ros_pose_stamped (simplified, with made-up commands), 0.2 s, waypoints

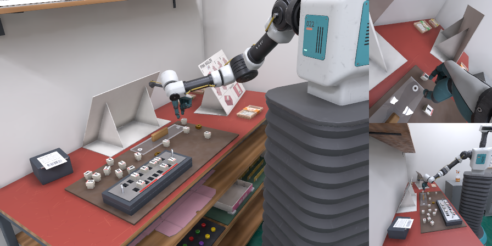R 260 -652 81, 1 1 -100, -69 -72 -1, 18, tips 15 24 124, 15 70 125, 7 44 75, -10 40 66, -22 39 60. Base. Camera 656 676 637, -27 -88 -40, -94 33 -7
pose: {position: {x: 0.2604, y: -0.6518, z: 0.0808}, orientation: {x: -0.928, y: 0.373, z: -0.002, w: 0.004}}
gripper: {position: 0.0180}
thumb: {thumb_x: 0.0150, thumb_y: 0.0241, thumb_z: 0.1241}
index: {index_x: 0.0155, index_y: 0.0704, index_z: 0.1252}
middle: {middle_x: 0.0067, middle_y: 0.0439, middle_z: 0.0745}
ring: {ring_x: -0.0099, ring_y: 0.0402, ring_z: 0.0659}
little: {little_x: -0.0215, little_y: 0.0388, little_z: 0.0597}
base: {forward: 0.0000, left: 0.0000, turn_left: 0.000}

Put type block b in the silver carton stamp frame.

pose: {position: {x: 0.2417, y: -0.6766, z: 0.0745}, orientation: {x: -0.910, y: 0.414, z: 0.002, w: -0.001}}
gripper: {position: 0.0179}
thumb: {thumb_x: 0.0149, thumb_y: 0.0242, thumb_z: 0.1241}
index: {index_x: 0.0150, index_y: 0.0707, index_z: 0.1256}
middle: {middle_x: 0.0067, middle_y: 0.0440, middle_z: 0.0747}
ring: {ring_x: -0.0099, ring_y: 0.0405, ring_z: 0.0654}
little: {little_x: -0.0213, little_y: 0.0388, little_z: 0.0597}
base: {forward: -0.0001, left: 0.0001, turn_left: 0.000}
